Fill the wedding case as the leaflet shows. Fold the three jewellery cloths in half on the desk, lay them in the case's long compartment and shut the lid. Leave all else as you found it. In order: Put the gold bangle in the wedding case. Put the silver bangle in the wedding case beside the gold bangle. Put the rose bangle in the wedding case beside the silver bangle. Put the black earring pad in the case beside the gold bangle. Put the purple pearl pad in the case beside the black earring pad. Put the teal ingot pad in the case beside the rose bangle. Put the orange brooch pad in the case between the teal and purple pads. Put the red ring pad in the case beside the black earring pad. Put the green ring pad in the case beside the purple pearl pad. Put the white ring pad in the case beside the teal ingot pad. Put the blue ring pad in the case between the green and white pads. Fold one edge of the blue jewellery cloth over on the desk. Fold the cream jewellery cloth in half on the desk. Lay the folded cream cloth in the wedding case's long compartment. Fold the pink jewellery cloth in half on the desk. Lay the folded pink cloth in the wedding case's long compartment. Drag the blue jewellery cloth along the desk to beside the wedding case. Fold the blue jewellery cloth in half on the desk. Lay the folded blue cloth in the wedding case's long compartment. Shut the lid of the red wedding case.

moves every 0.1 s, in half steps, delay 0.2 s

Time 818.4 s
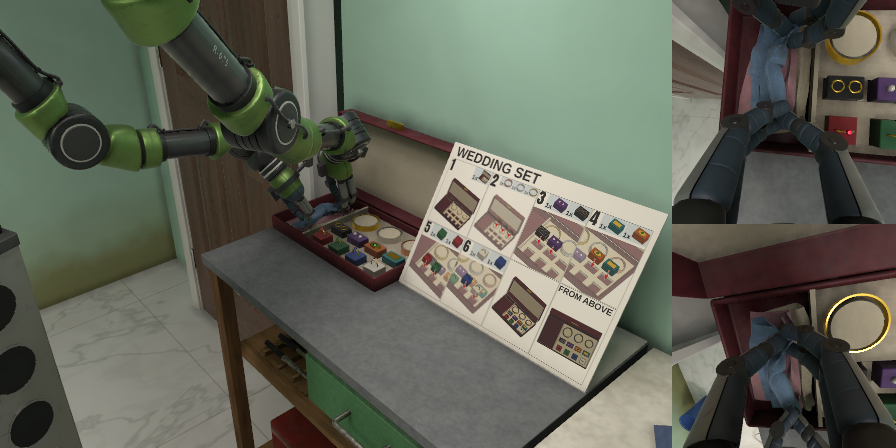C529 R499667583509597522558513419000t500493646i512505647m488506648e468581485 L478666567532586539560514421000t500502645i512498646m488492647e381594511

R498500499 L498502499502500501500
hold
hold
hold
hold
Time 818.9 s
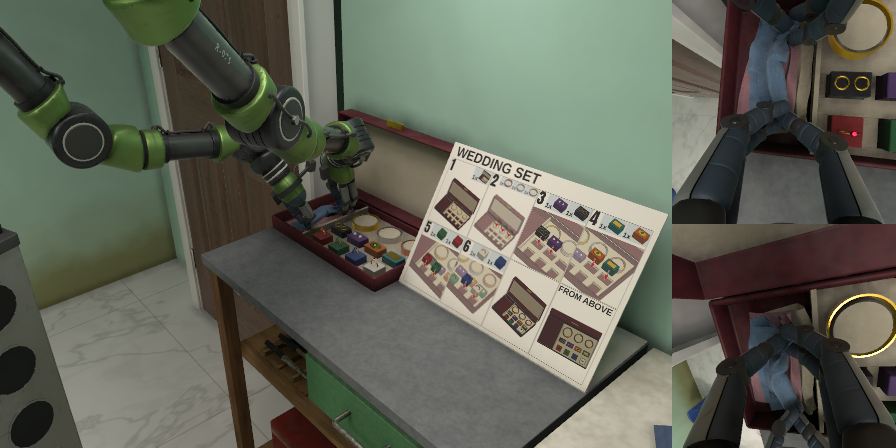C529 R499669583507597525557517420000t500493646i512505647m488506648e469580486 L478668567529586542560518422000t500502645i512498646m488492647e382593511

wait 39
R496496499t500508496 L496498501498500499500i500511495
R494496502498500499500t500503497i500499498m500496497 L494498502497500497500t500494496i500505497m500507497
R493496504495500497500t500494499i500507500m500505499 L493498504497500497500t500507499i500493499m500497499
R493494504495500495500t500488500i500513500m500511499 L493496504497500497500t500516501i500485500m500491500
R493494504t500488501i500513501m500512500 L493496506495500497500t500517502m500489501
R492494502497498497500i500508500 L493496506495500497500t500512501i500490501m500492501
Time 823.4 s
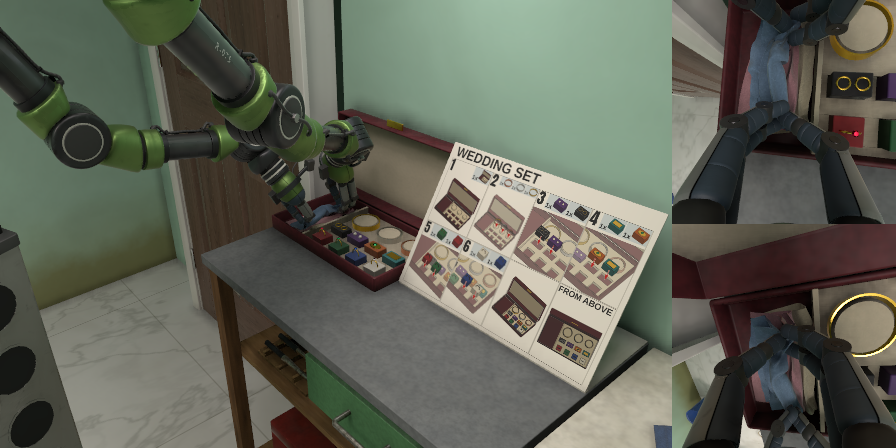C529 R499669584507597523557515419000t500492645i512506646m488507647e469579487 L478668567530586541560516422000t500503644i512496646m488492646e381594511

R494492502495500497500t500497500m500504500 L495492503495500497500t500505500m500497500
R494488502495500497500 L494488502495500495500t500501500
R494480500495500497500 L494482500i500499500
R493474496495500497500 L491478496497500497500
R491470490495500495500 L489472490495500497500
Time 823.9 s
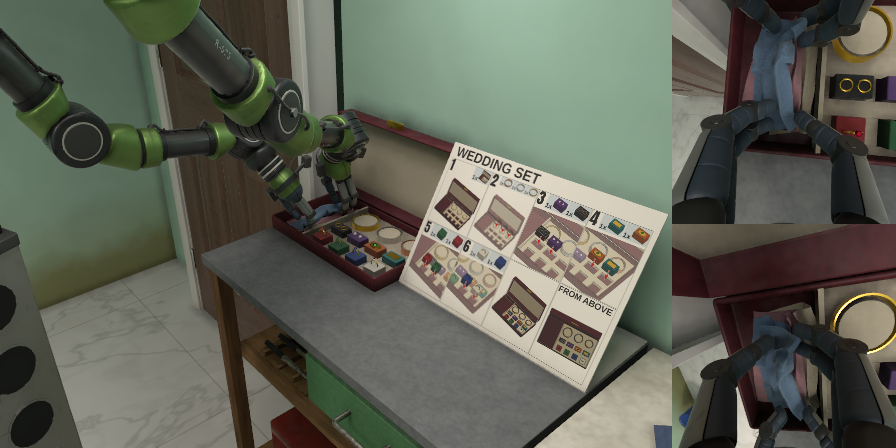C529 R498668585510597520558511419020t500481646i512518646m488518647e468578489 L477667568532587538561512421020t500520646i512483646m488482647e380594512

R491468488 L488468487495500495500
R489466488497500497500 L488468487
R489470488495500497500 L487472489497500497500
R492476492 L489478490
R494484493 L492484494498500499500
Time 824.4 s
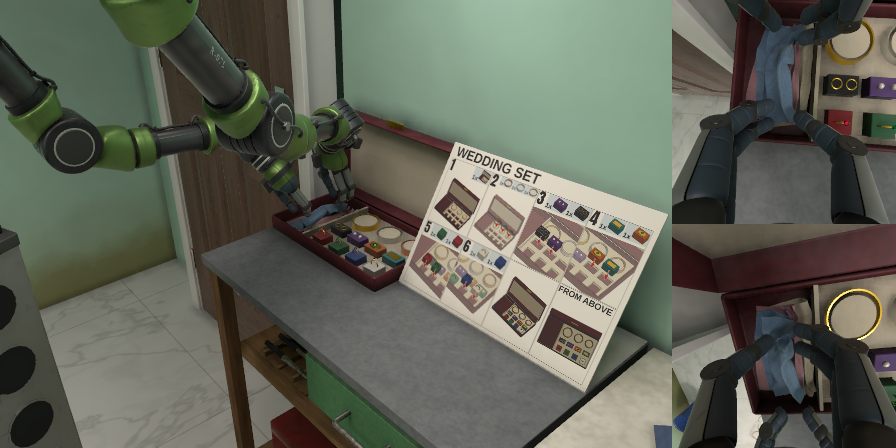C529 R497662583512598517558507419020t500481646i512518646m488518647e465583484 L475661567535587535561507421020t500519646i512482646m488482646e377596510

hold
R497494497 L498494499
hold
hold
hold
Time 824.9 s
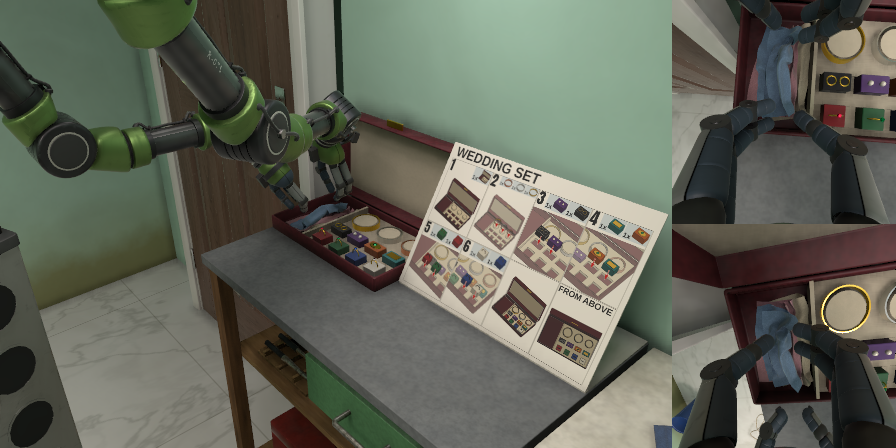C529 R496659582513598515558505419020t500481646i512518646m488518647e464584483 L474658565536587533561505421020t500519646i512482646m488482646e375597509

R496500499500498500500t500504500i500496500m500496500 L502500501503500495500t500495500i500504500m500504500
R491502498501498502500t500505500m500495500 L507502504508500492500t500494500i500505500m500505500
R487504499499496504500t500505500i500496500m500495500 L510504508511500487500t500494500
R485506498499496504500t500505500i500495500m500495500 L515506509514502482500t500494500i500505500m500505500
R485508500499496504500t500505500m500495500 L515508509514502482500t500494500i500505500m500505500
R487510499501496504500t500505500i500495500m500495500 L515512509514502482500t500494500i500505500m500505500
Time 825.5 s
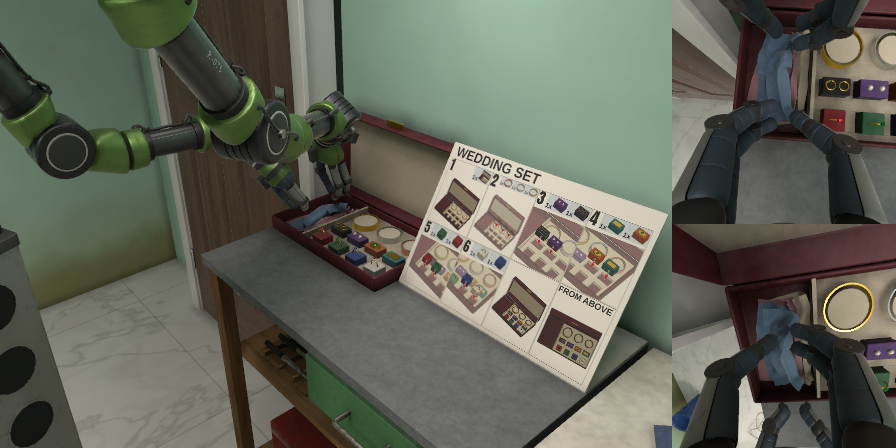C529 R495659582512598515559505419012t500485646i512515646m488514647e464584483 L475659566539585537561506421011t500514646i512486647m488486647e374597508

R489512499t500505500i500495500m500495500 L513514509511502485500t500495500i500505500m500505500
R491516496504498501500t500505500i500495500m500495500 L510516508509500487500i500505500m500505500
R493518496504500499500t500504500i500495500m500496500 L508518508506500492500t500497499i500501500m500501500
R495520495504500499500t500503499i500498499m500498499 L505520505507500494500t500493497i500505498m500505498
R497520497t500507497i500495498m500494498 L503520503t500488494i500508496m500509496
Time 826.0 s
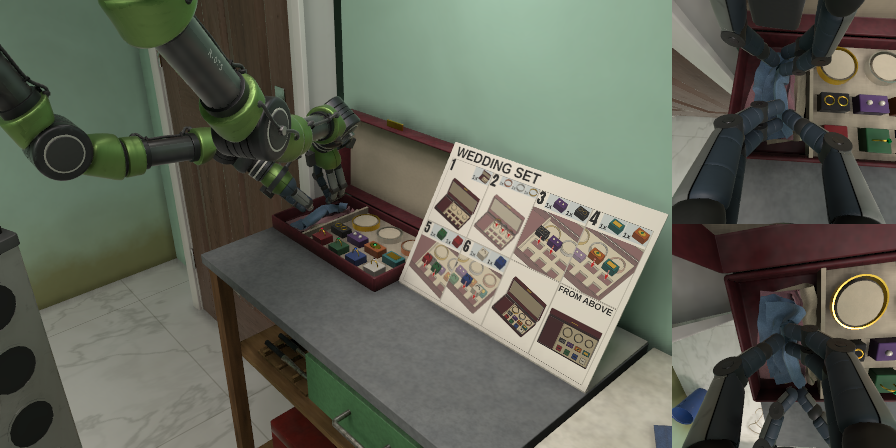C529 R492662582509598516561507421000t500493646i512508647m488507647e464584484 L479661569550575543561505421000t500506646i512493647m488493647e373598508

R497522497t500512494i500491496m500490496 L500520500t500486493i500511495m500511495
R498522499t500514493i500489496m500488495 L499518498t500493497i500506498m500506498
R498522499i500490496 L499518498t500490495i500508496m500508496
R498520499 L499518498t500488494i500510496m500510496
R497516497m500490495 L499514498m500510495
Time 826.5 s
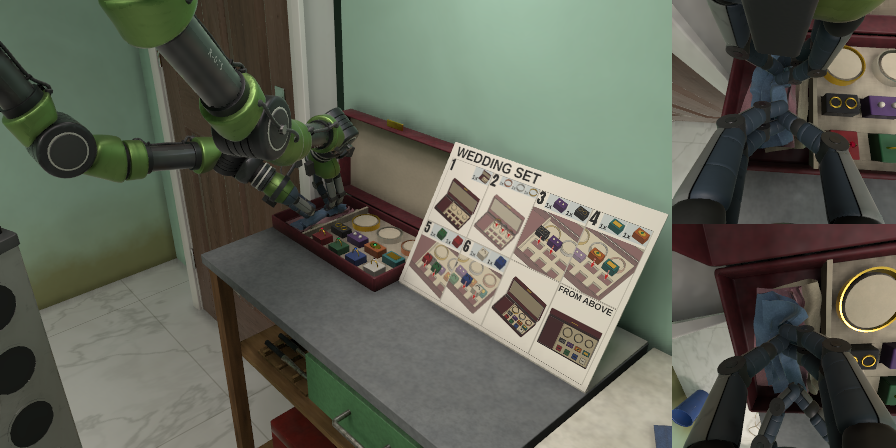C529 R492667582509598517561508421000t500497644i512504646m488503646e464583484 L480666570551573545561506421000t500502644i512496646m488496646e375597509

hold
L498502499i500510495
hold
hold
hold
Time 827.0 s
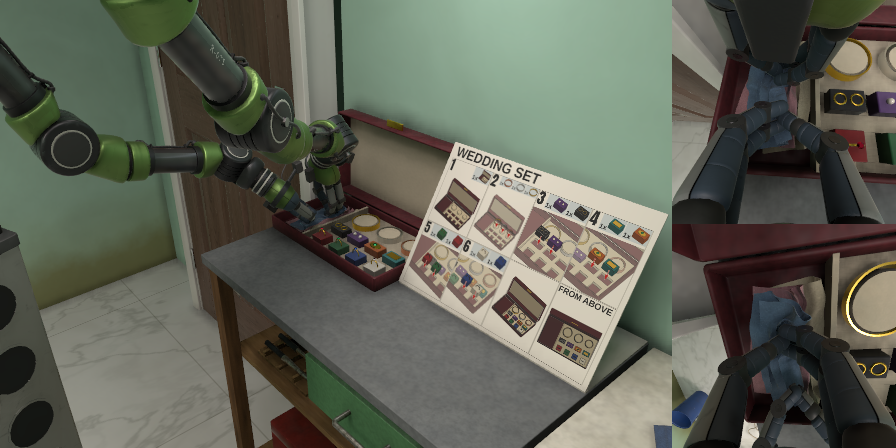C529 R492671582509598517561508421000t500498644i512503646m488503646e465581486 L480669570551573545561506421000t500501644i512496646m488496646e376596510

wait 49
R499500498 L498500499
R499502498 L498504499
R499504498 L499506498
R497506497 L499506498
L499504498
hold
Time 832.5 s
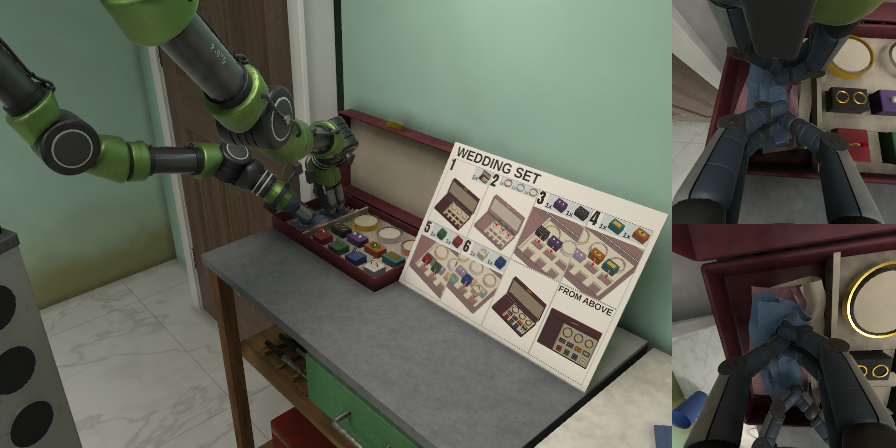C529 R492672582509598517561508421000t500498644i512503646m488503646e465580487 L480670570551573545561506421000t500501644i512496646m488496646e376596510

hold
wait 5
R499492498 L498494499
R499486498 L498488499
R499474496 L498478499
R497464497 L498470499
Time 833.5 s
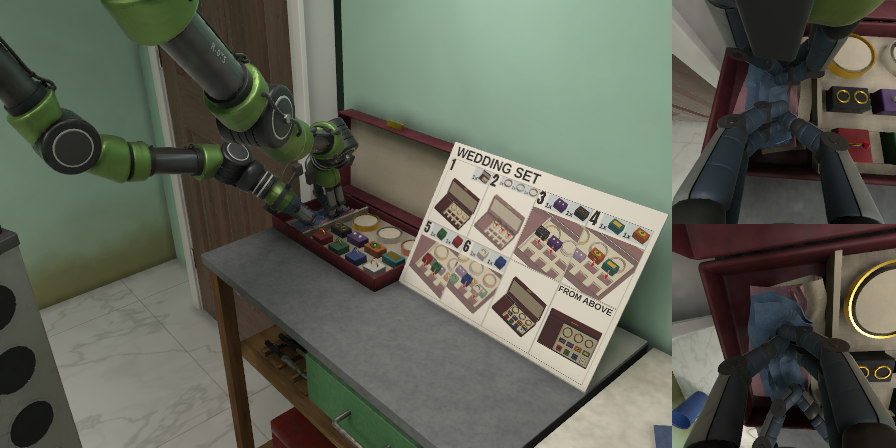C529 R492672582509598517561508421000t500498644i512503646m488503646e465580488 L480670570551573545561506421000t500501644i512496646m488496646e376596510

R497460495 L495464497498500501500
R496458493499500498500 L490462492496500501500
R497464488499500496500 L482464488494500502500
R496466486498500494500 L476466486493500504500
R496468486t500508496i500494497m500493497 L473468484491500504500t500497499i500503499m500503499
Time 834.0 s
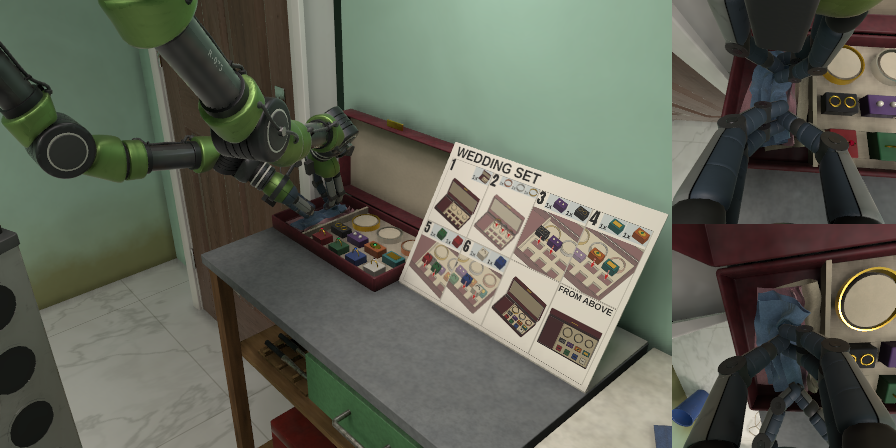C529 R492665582509598517561508421000t500498644i512503646m488503646e463584483 L479664569551574544561505421000t500501644i512496646m488496646e374597508

R496468485498500494500 L473466484489500507500t500502500i500499500m500499500
R496470485t500506497i500496498m500495498 L473468484489500507500t500502500i500499500
R496472485497500495500t500502499i500499499m500498499 L473470484491500506500
R497478488t500499500i500501500m500500499 L478476487493500504500t500499500i500501500m500501500
R498484492m500499500 L485484489
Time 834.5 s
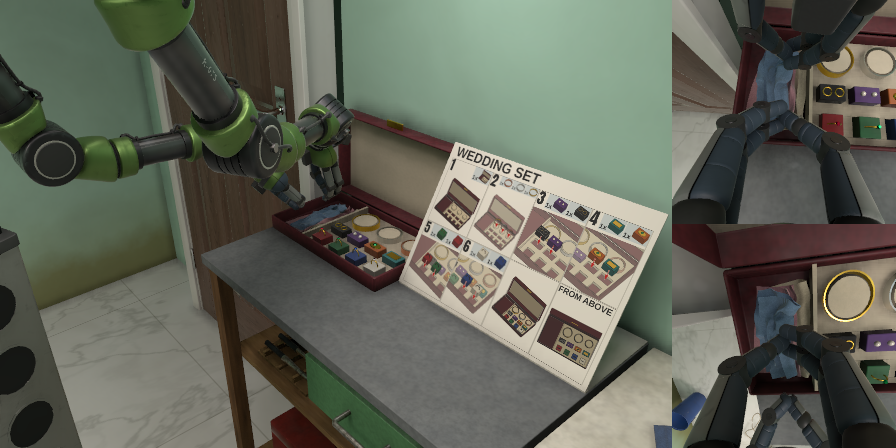C529 R491658579513598517561505421000t500497644i512504646m488503646e460589477 L474657566548578539561502421000t500503644i512495646m488495646e369599505

R498492494499500498500t500501499i500499499m500499499 L493490496496498501500m500502500
Li500502499m500502499
Ri500499500m500498499 L498498499
R499498498i500499500
hold
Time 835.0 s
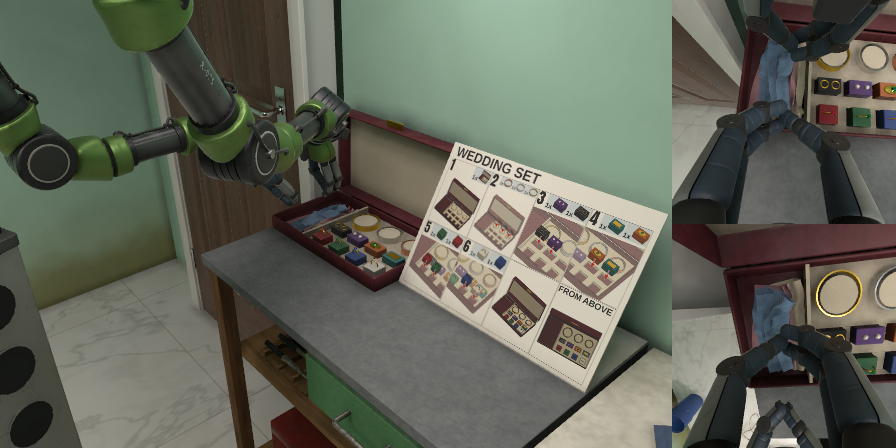C529 R491655578515598515561503421000t500496644i512505646m488504646e459590476 L471654564547581536561500421000t500503645i512495646m488495646e367600504

Rt500502500i500498500
hold
hold
hold
Ri500499499
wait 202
R497500497 L493496498
R493500498498500501500t500500499i500501500m500500499 L486494493499500502500t500503500i500497500m500497500
R488504495497500503500t500494500i500505500m500505500 L472490489497500505500t500516501i500485501m500485501
R482506494495498503500t500489501i500509501m500510501 L459484484496500507500t500526501i500480501m500476501
R477510491495498503500t500489501i500509501m500510501 L445480479494500508500t500526500i500476500m500476500
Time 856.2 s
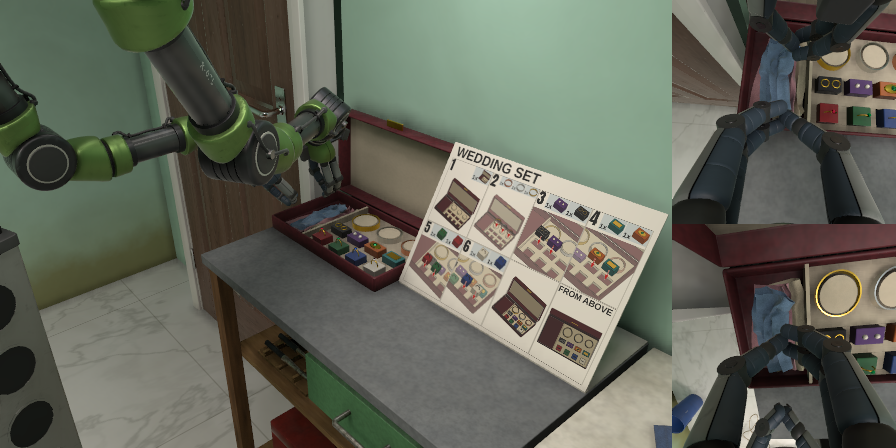C529 R491656577515598515561503421000t500496645i512505646m488504646e459590476 L470654564546581536561500421000t500504645i512495646m488495646e366600504

R473510492493496504500 L436476475492500510500
R471512491491496504500 L429476473490500511500
R471514491491496504500 L427476474491500513500t500503500i500496500m500497500
R473518492491496504500t500499500 L426476476491500513500
R478522493491496504500 L427474480491500513500
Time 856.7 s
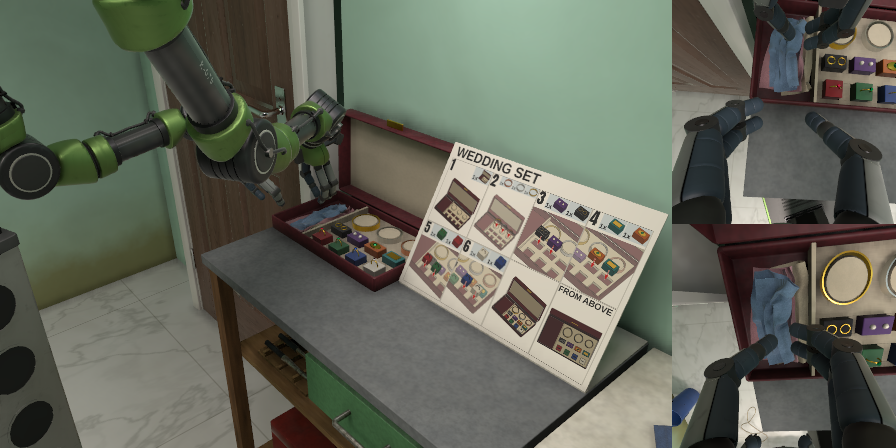C529 R486658576512599510563501422013t500484645i512515647m488515647e458590477 L458650560541586532561500421048t500533645i512469646m488468646e359603499

R482522494490496503500 L425474482489500513500
R481524492490496503500 L426474484489500513500
R482526494492496502500 L426474484489500513500
R484526494492496502500 L426474486491500513500
R489526497 L425476489491500513500
